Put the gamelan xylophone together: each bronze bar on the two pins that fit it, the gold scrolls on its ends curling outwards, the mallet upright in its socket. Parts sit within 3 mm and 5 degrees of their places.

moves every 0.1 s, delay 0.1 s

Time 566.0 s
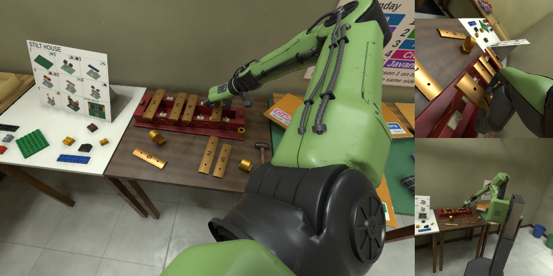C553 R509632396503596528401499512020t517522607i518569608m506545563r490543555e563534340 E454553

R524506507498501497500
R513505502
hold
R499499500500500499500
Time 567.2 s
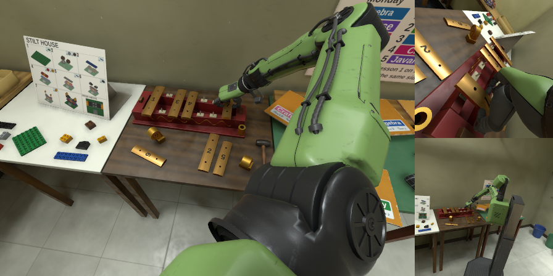C553 R518635399506597525401503512020t517522607i518569608m506545563r490543555e563535340 E454553

Re499507500
R500499500
hold
hold
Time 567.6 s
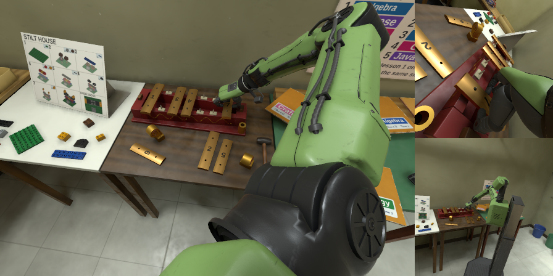C553 R518634399506597525401503512020t517522607i518569608m506545563r490543555e563536340 E454553

R499501500t499516493i503484492
Rt499507497i501492497
Rt500499500i500500501
R500499499t500498500i499502500
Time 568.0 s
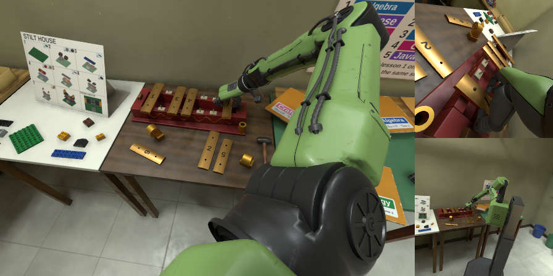C552 R518634399506597525401503513020t517522607i518569608m506545563r490543555e563536340 E454553

Rt500497500i500503500
Rt498496500i499504500
Rt499496500i499505500m500499504r500498503
Rt500499499m500499507r500499505
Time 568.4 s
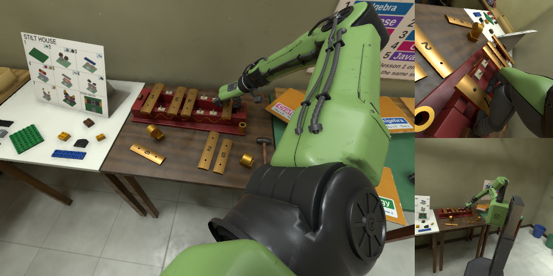C552 R518634399506597525401503512026t516518608i517573608m506545563r490543555e563536340 E454553

Rm500498507r500499505
R500500500m500500506r500499506
Rm500500504r500499505
Rm500501503r500499504
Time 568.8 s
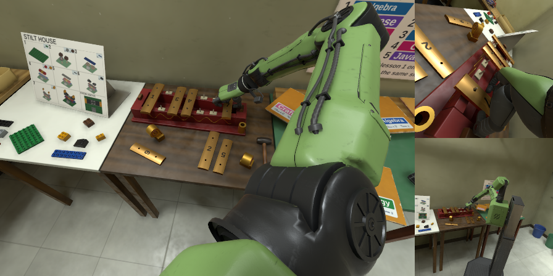C552 R518634399506597525401503512027t516518607i516576608m506543572r490541562e563536340 E454553

Rr500499503
hold
R500498500m500500501
R500492500e500493500
R500485500e500485500
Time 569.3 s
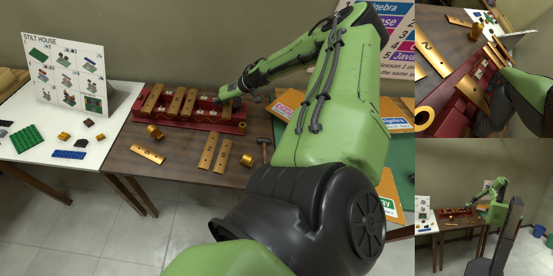C552 R518634399506597525401503512027t516518607i516576608m506544574r490540566e563536340 E454553

R500478499e500480500
R500473499e500477500
R500470499e500476500
R500474498e500477500
